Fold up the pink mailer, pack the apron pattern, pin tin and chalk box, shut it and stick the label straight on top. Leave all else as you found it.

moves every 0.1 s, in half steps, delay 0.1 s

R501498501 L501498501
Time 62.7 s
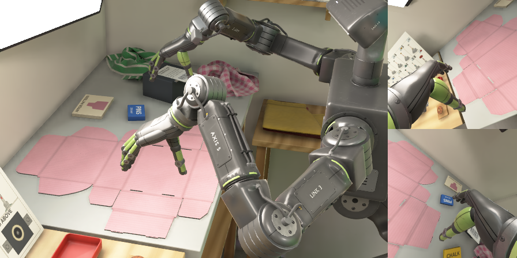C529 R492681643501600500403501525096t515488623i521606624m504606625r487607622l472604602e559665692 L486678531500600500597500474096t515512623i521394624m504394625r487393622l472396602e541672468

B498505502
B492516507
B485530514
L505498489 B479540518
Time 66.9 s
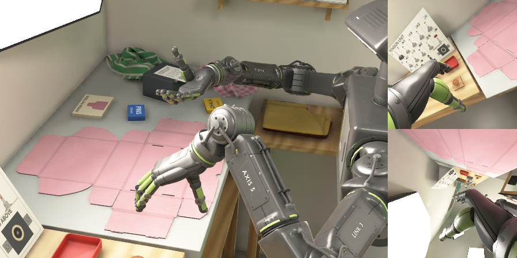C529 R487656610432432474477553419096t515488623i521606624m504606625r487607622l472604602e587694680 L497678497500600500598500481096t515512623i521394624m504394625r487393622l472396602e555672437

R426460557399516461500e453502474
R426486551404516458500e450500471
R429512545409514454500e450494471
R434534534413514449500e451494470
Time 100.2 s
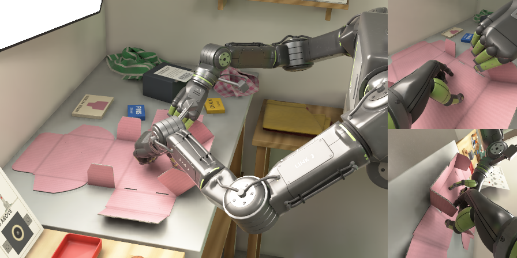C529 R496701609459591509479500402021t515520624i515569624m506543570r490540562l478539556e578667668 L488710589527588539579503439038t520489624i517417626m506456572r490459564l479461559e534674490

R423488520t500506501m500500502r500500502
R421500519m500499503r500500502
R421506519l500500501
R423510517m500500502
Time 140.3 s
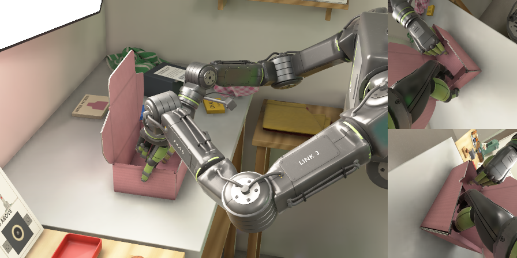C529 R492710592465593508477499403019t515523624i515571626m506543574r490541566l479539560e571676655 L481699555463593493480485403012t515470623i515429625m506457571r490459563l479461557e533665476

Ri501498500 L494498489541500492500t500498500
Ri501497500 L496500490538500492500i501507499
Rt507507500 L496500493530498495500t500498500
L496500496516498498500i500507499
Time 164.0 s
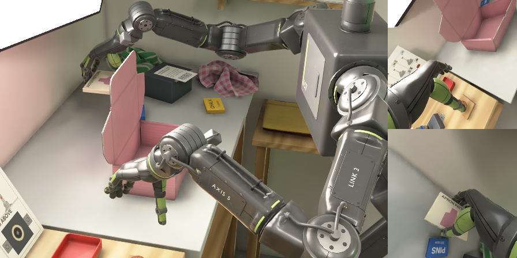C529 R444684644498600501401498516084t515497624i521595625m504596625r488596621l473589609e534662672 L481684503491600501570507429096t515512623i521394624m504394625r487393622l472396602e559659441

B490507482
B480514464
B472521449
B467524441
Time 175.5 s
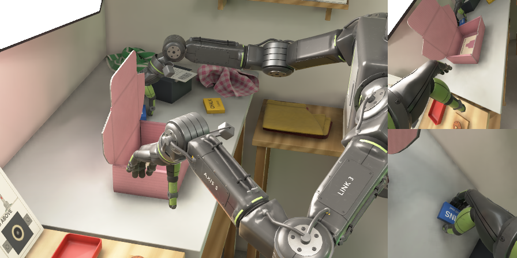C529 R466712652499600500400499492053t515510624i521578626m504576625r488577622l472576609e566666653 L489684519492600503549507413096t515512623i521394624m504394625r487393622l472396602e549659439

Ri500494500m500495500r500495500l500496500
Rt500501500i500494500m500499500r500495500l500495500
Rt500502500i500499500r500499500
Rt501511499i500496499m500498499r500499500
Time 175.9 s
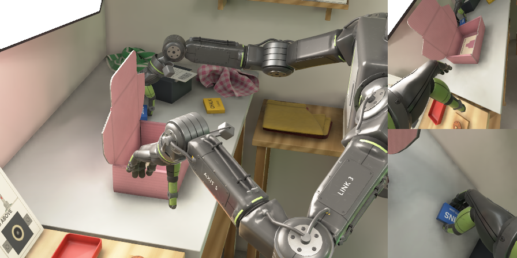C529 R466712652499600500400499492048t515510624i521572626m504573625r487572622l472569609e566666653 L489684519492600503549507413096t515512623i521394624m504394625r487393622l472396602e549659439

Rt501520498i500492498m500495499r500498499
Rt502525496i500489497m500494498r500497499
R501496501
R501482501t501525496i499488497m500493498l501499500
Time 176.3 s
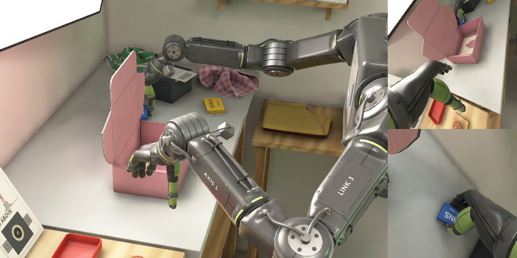C529 R466712652499600500400499492045t516512624i521572625m504572625r487572621l472569609e566666654 L489684519492600503549507413096t515512623i521394624m504394625r487393622l472396602e549659439

R504460499
R513428490e509478522
R528408480501504501500t500524496i500487497
R553420457501508501500
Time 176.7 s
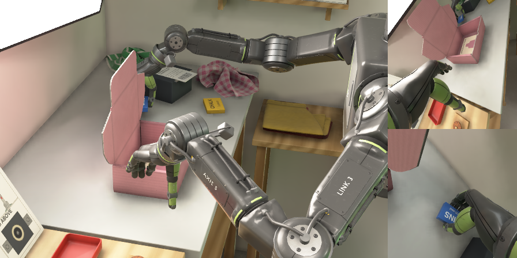C529 R469698649498600500400498493045t516513624i521572625m504572625r487572621l473568609e568662658 L489684519492600503549507413096t515512623i521394624m504394625r487393622l472396602e549659439

R575446439500510500500
R584462430499510499500
R583464428499512499500
R575468419500512500500
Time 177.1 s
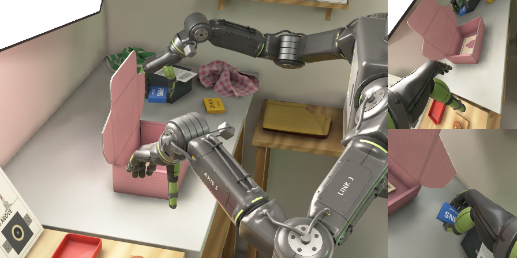C529 R485688635497600500400497501045t516513624i521572625m504572625r487572621l473568609e578664664 L489684519492600503549507413096t515512623i521394624m504394625r487393622l472396602e549659439

R562474410500510500500
R531484396499510499500
R502492388499512499500
R482498383499512499500t499524496
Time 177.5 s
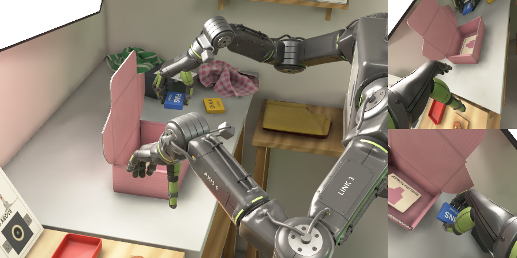C529 R493685614497600500401497510045t516513624i521572625m504572625r487572621l473568609e572668658 L489684519492600503549507413096t515512623i521394624m504394625r487393622l472396602e549660439

R478500387500510500500
R483498403500508500500
R487498424500508500500e456496444
R490498444499506501500
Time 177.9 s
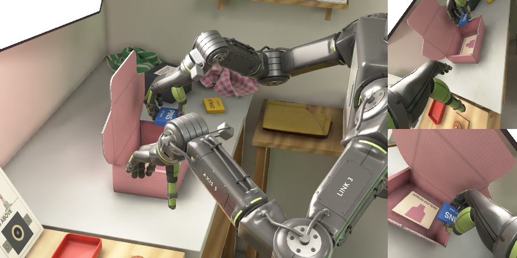C529 R489685594497600501401497516045t515513624i521572625m504572625r487573621l473568609e561669645 L489684518492600503549507413096t515512623i521394624m504394625r487393622l472396602e549660439

R494500461499504501500
R497500480
hold
hold
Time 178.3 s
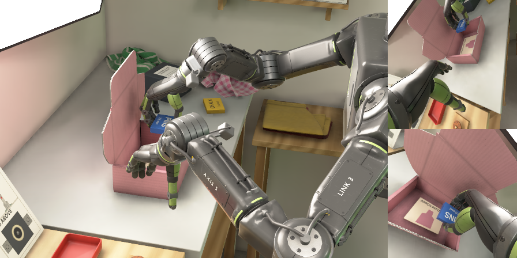C529 R487685587497600500402497519045t515513624i521572625m504572625r487573621l473568609e557669638 L489684518492600503549507413096t515512623i521394624m504394625r487393622l472396602e549659439

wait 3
R503498503
hold
R503496503
hold
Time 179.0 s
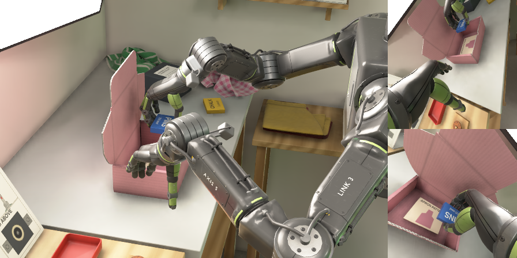C529 R487685587497600500402497519045t515513624i521572625m504572625r487573621l473568609e557669638 L489684519492600503549507413096t515512623i521394624m504394625r487393622l472396602e549659439

hold
R501528501
R500558503
R500572503
R501566501
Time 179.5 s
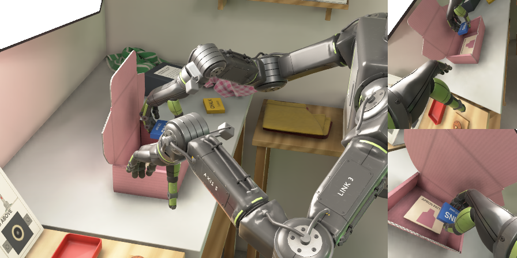C529 R487693588497600500402497519045t515513624i521572625m504572625r487573621l473568609e560673639 L489684518492600503549507413096t515512623i521394624m504394625r487393622l472396602e549659439

R504558501
R503548503
R501534501501500501500
R501524501
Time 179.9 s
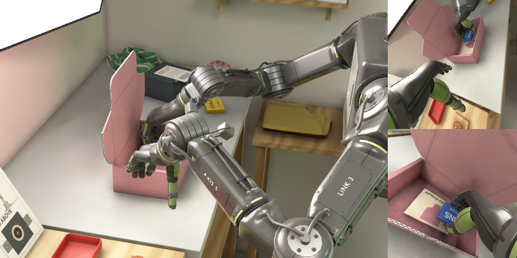C529 R487706588497600500402497519045t515513624i521572625m504572625r487573621l473568609e564678638 L489684519492600503549507413096t515512623i521394624m504394625r487393622l472396602e549659439

R503512500
hold
hold
R501498501
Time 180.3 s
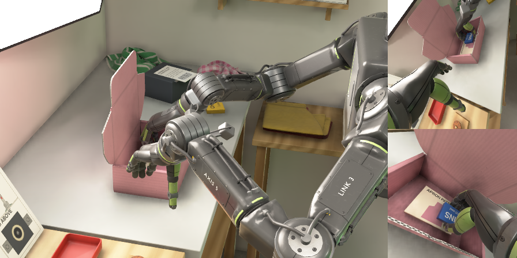C529 R487707587496600501402496519045t514513624i521572625m504573625r487573621l473568609e564678638 L489684518492600503549507413096t515512623i521394624m504394625r487393622l472396602e549659439

hold
hold
hold
Rt499521497i500489498m501494499
Rt500509499i500496499m500497499r500499500
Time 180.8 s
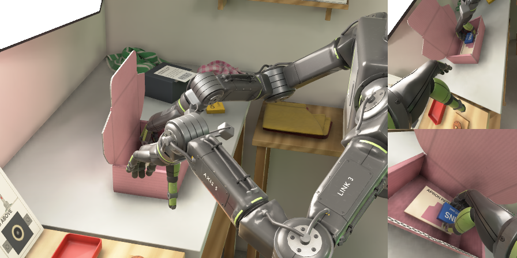C529 R487707587497600501402496519045t514513624i521572625m504573625r487573621l473568609e564678638 L489684519492600503549507413096t515512623i521394624m504394625r487393622l472396602e549659439

Rt500499500i500501500m500501500r500501500l500501500
Rt500497500i500503500m500503500r500503500l500503500
Rt500496500i500504500m500505500r500505500l500505500
Rt500488500i500517500m500516500r500515500l500519500
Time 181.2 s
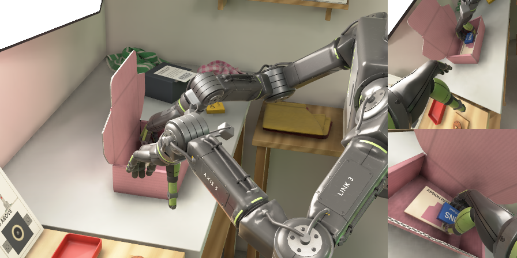C529 R487707587496600501402496519050t514510624i521575625m504575625r487575622l473570609e564678638 L489684519492600503549507413096t515512623i521394624m504394625r487393622l472396602e549659439

Rt501482499i500519500m500518500r500517500l499522498
Rt501484499i500514500r500514500l500516497
Rt500497500
Rt500505501
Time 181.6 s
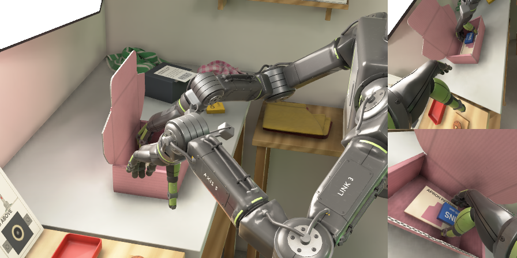C529 R487707587496600501402496519084t515494624i521593626m504592625r487592622l472591608e564678638 L489684519492600503549507413096t515512623i521394624m504394625r487393622l472396602e549659439

hold
Rt500504500
hold
hold
R501496501
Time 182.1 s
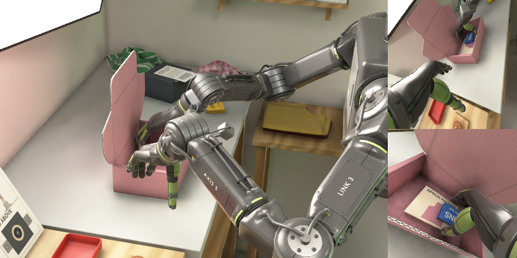C529 R487707587496600501402496519079t515500624i521594626m504594625r487594622l472593607e564678638 L489684519492600503549507413096t515512623i521394624m504394625r487393622l472396602e549659439

R503460503
R506414506
R518402528500496500500
R532422559499492499500
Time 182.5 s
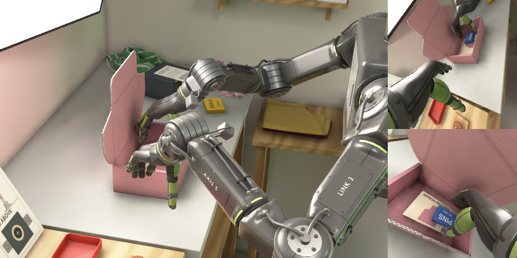C529 R488694590496600501402496518079t515500624i521594626m504594625r487594622l472593607e561674640 L489684518492600503549507413096t515512623i521394624m504394625r487393622l472396602e549659439

R544458590499490499500
R552490605501488499500e571488591
R554506611501486499500
R554506611499486499500
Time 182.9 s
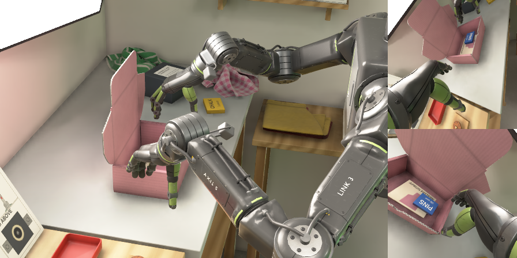C529 R498689611497600501400497509079t515500624i521594626m504594625r487594622l472593607e575670658 L489684519492600503549507413096t515512623i521394624m504394625r487393622l472396602e549659439

R553506609499486499500
R552508608501486499500
R553508609501486499500
R553506609500486500500
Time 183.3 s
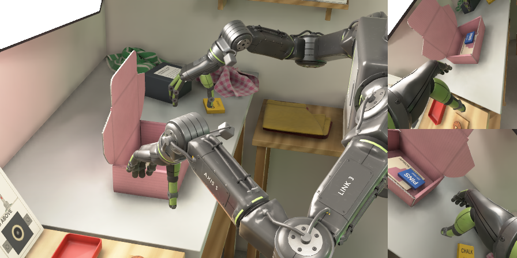C529 R508691632497600500400497499079t515500624i521594626m504594625r487594622l472593607e592666671 L489684519492600503549507413096t515512623i521394624m504394625r487393622l472396602e549659439

R553506609499486499500
R553506606499488499500
R547506595500490500500
R538504578501490499500
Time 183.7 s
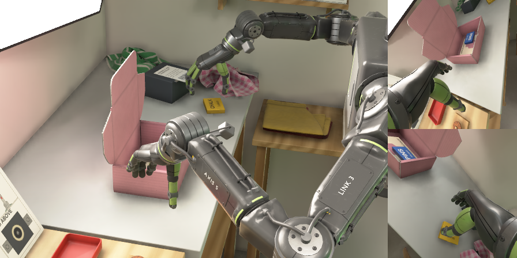C529 R520693657498600499401498489079t515500624i521594626m504594625r487594622l472593607e618648682 L489684519492600503549507413096t515512623i521394624m504394625r487393622l472396602e549659439

R528502560501492499500
R521500545500494500500
R515500525
hold
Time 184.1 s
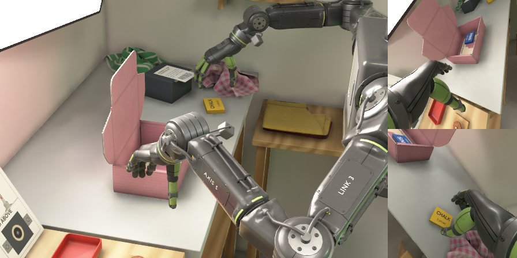C529 R525694668498600499401498484079t515500624i521594626m504594625r487594622l472593607e624640683 L489684519492600503549507413096t515512623i521394624m504394625r487393622l472396602e549659439

hold
R501498499
R501500499
R500518497500502500500
R499540499500504500500
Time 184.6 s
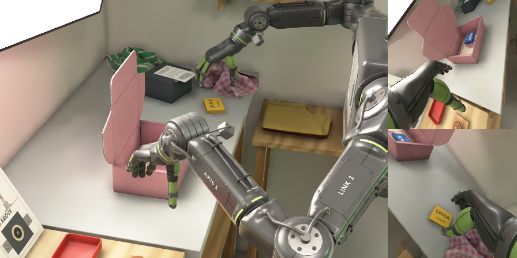C529 R525696668498600499401498485079t515500624i521594626m504594625r487594622l472593607e624641683 L489684519492600503549507413096t515512623i521394624m504394625r487393622l472396602e549659439

R497554500500504500500
R499554499500504500500
R500548497
R500538497501502501500
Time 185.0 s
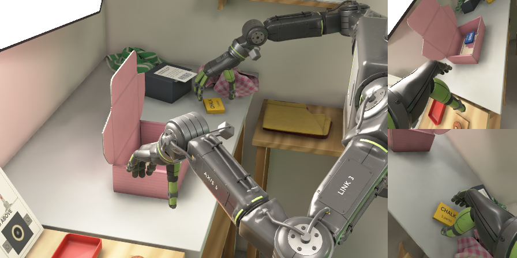C529 R524707668499600499401499487079t515500624i521594626m504594625r487594622l472593607e623647682 L489684519492600503549507413096t515512623i521394624m504394625r487393622l472396602e549659439

R501528499
R503520500
R503512500
hold
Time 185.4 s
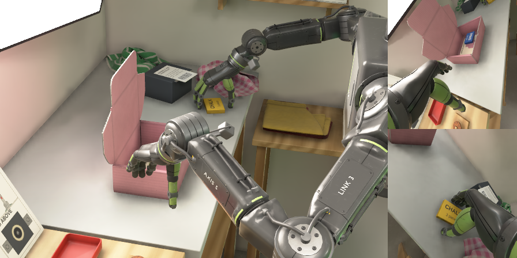C529 R524712668498600500401498488080t515499624i521594626m504594625r487594622l472593607e622649681 L489684519492600503549507413096t515512623i521394624m504394625r487393622l472396602e549659439

hold
hold
R503502500t500506500i500496500m500495500r500496500l500489502
R503500500
Rt500507500i500496500m500495500r500496500
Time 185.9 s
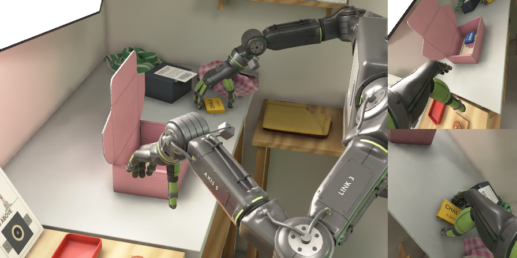C529 R524712668499600500401499488074t515501624i521591626m504590625r487591622l472584609e622649681 L489684519492600503549507413096t515512623i521394624m504394625r487393622l472396602e549659439

Rt500507501i500496500m500495500r500495500l500495500
Rt500507501i500496500m500495500l500496500
Rt500507500i500496500m500495500r500495500l500495500
Rt500505500i500496500m500495500r500495500l500495500
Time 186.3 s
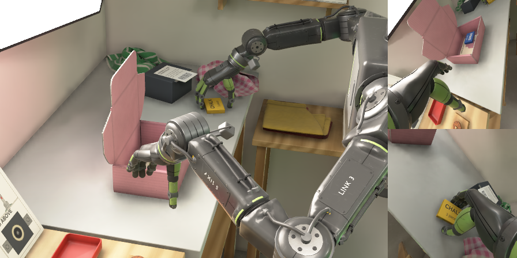C529 R524712668499600500401499488066t515504624i521586626m504584625r487586622l472578609e622649681 L489684519492600503549507413096t515512623i521394624m504394625r487393622l472396602e549659439

Rt500505500i500496500m500495500r500495500l500495500
Rt500506500i500495500m500495500r500495500l500495500
Ri500495500m500495500r500495500l500495500
Rt500506500i500495500m500495500r500495500l500495500
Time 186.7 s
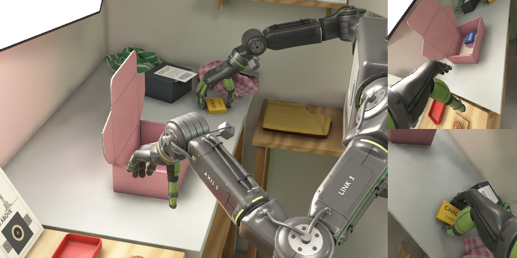C529 R524712668499600500401499488059t515506624i521581626m504579625r487580622l472572609e622649681 L489684519492600503549507413096t515512623i521394624m504394625r487393622l472396602e549659439

Rt500507500i500495500m500495500r500495500l500495500
Ri500495500m500495500r500495500l500495500
Rt500502500i500495500m500500499r500494500l500495500
Ri500494500m500501500r500499500l500495500
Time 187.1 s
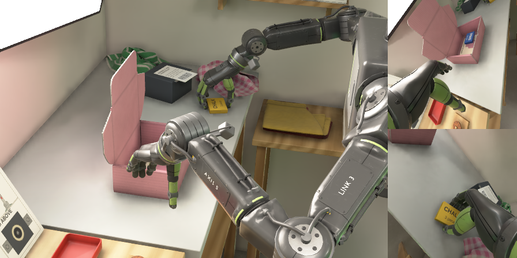C529 R524712668498600500401498488053t515507624i521575626m504575626r487574622l472565609e622649681 L489684519492600503549507413096t515512623i521394624m504394625r487393622l472396602e549659439

Rt500506500i500498499m500498499r500499499l500505500
Rt500509500i500498499r500499500l500506500
Rt500503500i500499500m500499500r500499500l500502500
Rt500499500i500501500m500502500r500501500l500497500
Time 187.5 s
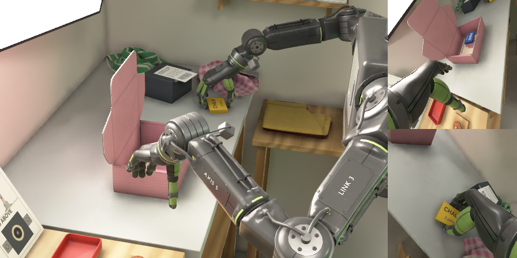C529 R524712668498600500401498488052t515507624i521574625m504574625r487574622l472568609e622649681 L489684519492600503549507413096t515512623i521394624m504394625r487393622l472396602e549659439

Rt500496500i500504500m500504500r500503500l500499500
Rt500494500i500506500m500506500r500505500l500503500
Rt500485500i500519500m500517500r500520500l499522500
Rt500485499r500516500l498527498
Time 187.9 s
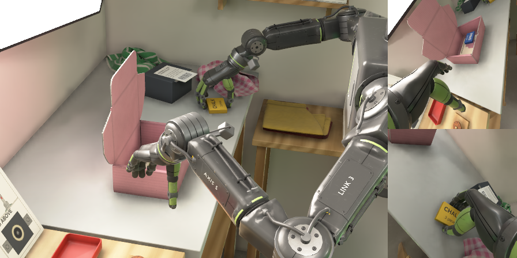C529 R524712668498600500401498488061t515504624i521580626m504580625r487579622l472569610e622649681 L489684519492600503549507413096t515512623i521394624m504394625r487393622l472396602e549659439

Rt500488499i500510500r501512499l501518498
Rm500505500l502506498
Rt500506501l502503499
Rm500501500
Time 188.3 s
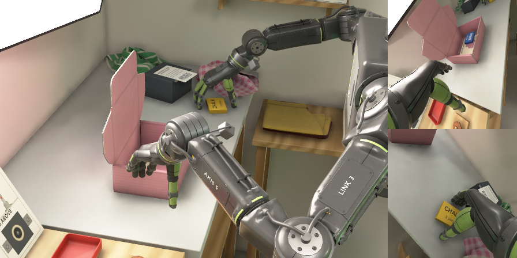C529 R524712668498600500401498488088t515490624i521594626m504593625r488595622l473591608e623649681 L489684519492600503549507413096t515512623i521394624m504394625r487393622l472396602e549659439

Rt500507501
Rt500506500
Rt501506501i500499500m500499500
Rt501514502i500494500m500496500
Rt501522501i500489500m500494500
Rt501522501
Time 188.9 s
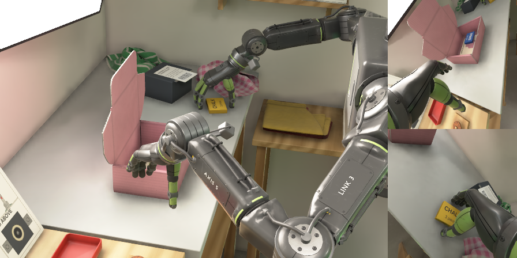C529 R524712668499600500401499488076t515500625i521590626m504591625r488595621l473594607e622649681 L489684519492600503549507413096t515512623i521394624m504394625r487393622l472396602e549659439

Rt500500499i500498499m500495500r500495500l500495502
Rt500497499i500496500m500495501
Rt500497499i500495500m500495500r500495500l500495501
Rt500501499m500495500r500495500l500495500
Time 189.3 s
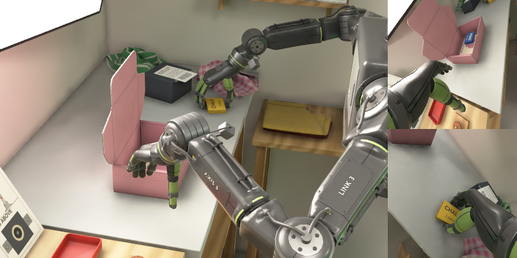C529 R524712668498600500401498488060t515508625i521582626m504584626r488590621l473590609e622649681 L489684519492600503549507413096t515512623i521394624m504394625r487393622l472396602e549659439

Rt500503500i500495500m500495500r500495500l500496500
Rt500504500i500495500m500495500r500495500l500495500
Rt500505500i500494500m500495500r500495500l500495500
Rt501500500i500500499m500495500r500495500l500495500
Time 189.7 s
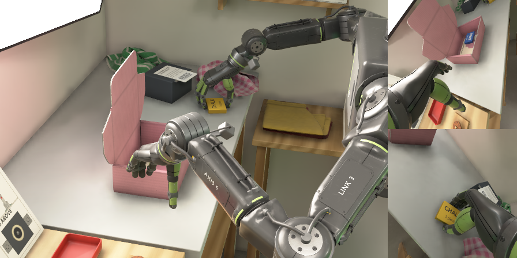C529 R524712668498600500401498488053t515509624i521577626m504578625r488584621l473583609e622649681 L489684519492600503549507413096t515512623i521394624m504394625r487393622l472396602e549659439

Ri500501500m500495500r500495500l500495500
Rt500505500i500496500m500499500r500489500l500492500
Rt501514499i500491499m500498499
Rt501523498i499488498m500496499
